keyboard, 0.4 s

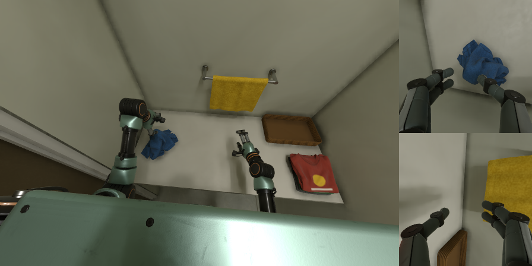R 220 631 373, -13 43 90, -7 -91 42, 60, tips 0 -39 146, 12 38 147, -12 38 147. L -227 581 420, 6 94 33, -17 34 -93, 44, tips 0 31 146, 12 -30 147, -12 -30 146. Base. Head 5 57. Camera 790, 0 84 54, 100 0 0

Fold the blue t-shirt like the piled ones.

L> d18 f32 s9 k5 e10 j2 x13 thumb 0 -2 -1 index 0 1 -1
